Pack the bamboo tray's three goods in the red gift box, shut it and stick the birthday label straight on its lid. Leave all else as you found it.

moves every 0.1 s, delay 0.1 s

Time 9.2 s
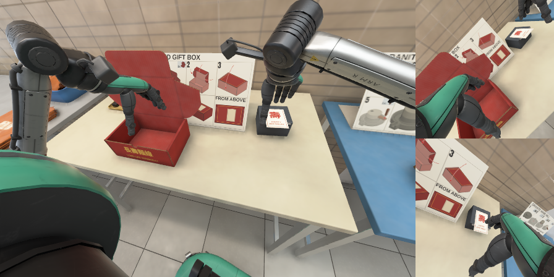C545 R536564339500600501546499589096t515488623i521606624m504606625r487607622l472604602e588537263 L454560333500600500454500411096t515512623i521394624m504394625r487393622l472396602e396575281 E528538

hold
R500500500500500501500
R498502499500501504500
R496504498499502508500e504504497
R493507497498503514500e507505495
R490508496498505521500e510508492
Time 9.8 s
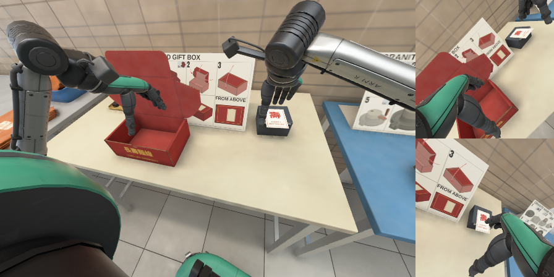C545 R535565339492600500547504588096t515488623i521606624m504606625r487607622l472604602e590538262 L454560333500600500454500411096t515512623i521394624m504394625r487393622l472396602e396575281 E528538

R487508493497507527500e513512489
R485505491495510533500e515514486
R483502490493513538500e516517484
R483495490491516543500e518518480
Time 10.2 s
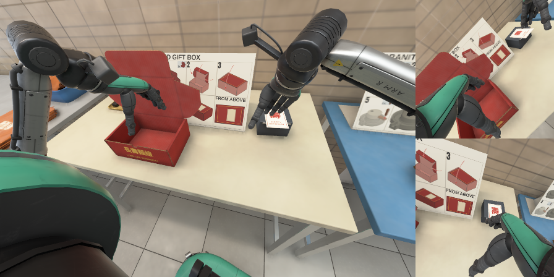C545 R527568336453588498550529581096t515488623i521606624m504606625r487607622l472604602e596544257 L454560333500600500454500411096t515512623i521394624m504394625r487393622l472396602e396576281 E528538

R485488490489519548500e519520477
R490479490485523552500e520520473
R498471491481525556500e520521469
R509462494477527559500e520520466
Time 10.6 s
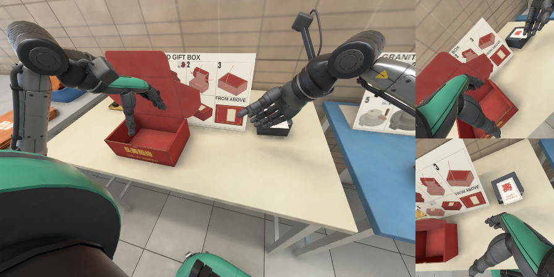C545 R520560332408539506535573559096t515488623i521606624m504606625r487607622l472604602e603552246 L454560333500600500454500411096t515512623i521394624m504394625r487393622l472396602e396575281 E528538

R521457497473528561500e519519463
R535456500470529563500e518517460
R549457502467528565500e516515457
R562463503465527566500e514513456
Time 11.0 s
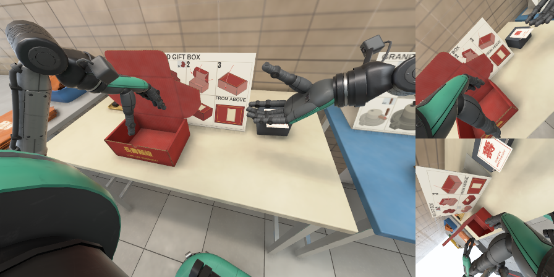C546 R530540333416468544474594520096t515488623i521606624m504606625r487607622l472604602e611558230 L454560333500600500454500411096t515512623i521394624m504394625r487393622l472396602e396575281 E528538

R572470503464525567500e512510455
R579481501464523568500e510506455
R582491498465521568500
R582502494467520566500
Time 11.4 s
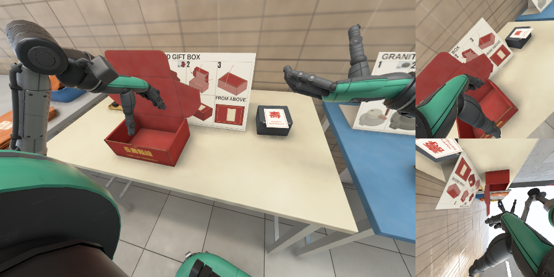C545 R562529335482453586408540503096t515488623i521606624m504606625r487607622l472604602e616560212 L454560333500600500454500411096t515512623i521394624m504394625r487393622l472396602e396575281 E528538

R578511491470519564500
R571519487472518562500
R563525483475518560500
R555528480477518556500
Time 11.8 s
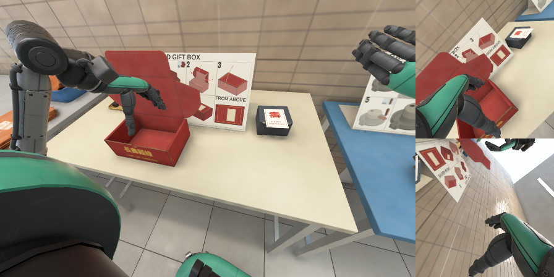C545 R594536332528502596412460527096t515488623i521606624m504606625r487607622l472604602e617557196 L454560333500600500454500411096t515512623i521394624m504394625r487393622l472396602e396575281 E528538

R545530478480518551500
R537529478482517546500
R528529478484516541500
R522526479487516536500
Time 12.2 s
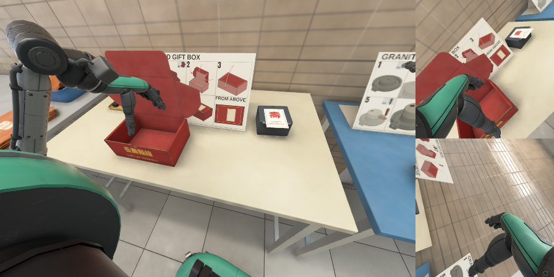C545 R612550323530551581465427559096t515488623i521606624m504606625r487607622l472604602e618551186 L454560333500600500454500411096t515512623i521394624m504394625r487393622l472396602e396575281 E528538

R516523480489514530500
R512518483491512524500
R508514486492509518500
R504510490494507513500
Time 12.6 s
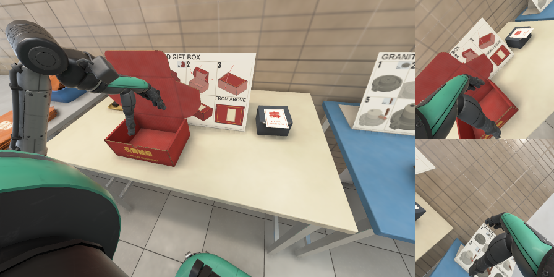C545 R618559315518572567507431572096t515488623i521606624m504606625r487607622l472604602e617546181 L454560333500600500454500411096t515512623i521394624m504394625r487393622l472396602e396575281 E528538

R502506494496504508500
hold
hold
hold
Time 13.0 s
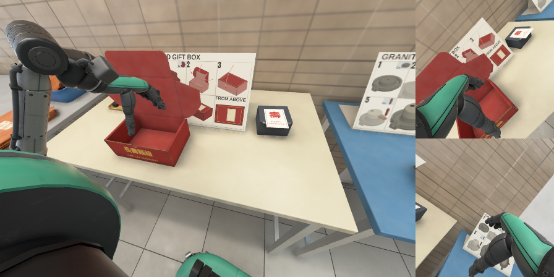C545 R619562313514577563517436575096t515488623i521606624m504606625r487607622l472604602e617545180 L454560333500600500454500411096t515512623i521394624m504394625r487393622l472396602e396575281 E528538

Re499506500
Re498513501
R500500500e496521502
R499500501e495527503
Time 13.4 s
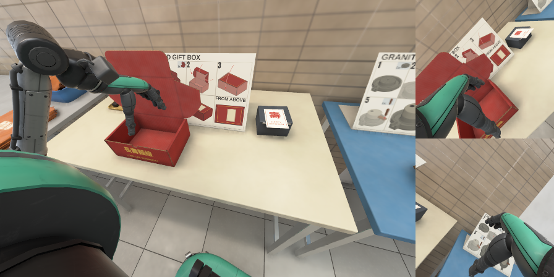C545 R619562313514577563517436575096t515488623i521606624m504606625r487607622l472604602e616549180 L454560333500600500454500411096t515512623i521394624m504394625r487393622l472396602e396575281 E528538

R499500501e492532505
Re490536507
R499499500e487538509
R498500500e484541512
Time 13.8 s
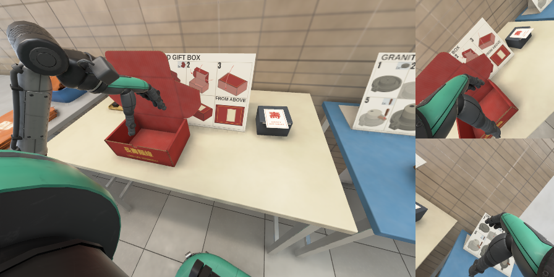C545 R619562313514577563517436575096t515488623i521606624m504606625r487607622l472604602e613563183 L454560333500600500454500411096t515512623i521394624m504394625r487393622l472396602e396576281 E528538

R498499501500499500500e481542515
Re478542519
R499500501e475541522
Re472539525
